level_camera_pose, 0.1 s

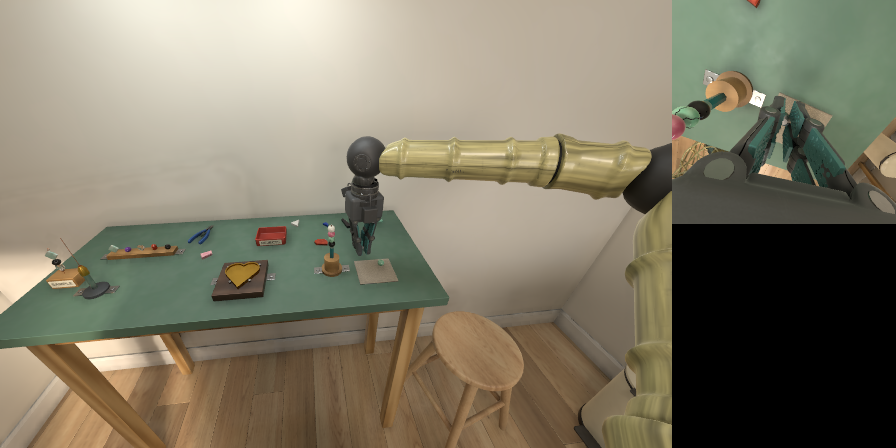R 67 397 541, 0 100 0, 97 0 24, 9. Camera 469, 0 53 85, 100 0 0
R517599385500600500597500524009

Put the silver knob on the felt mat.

R517605385500600500597500523007
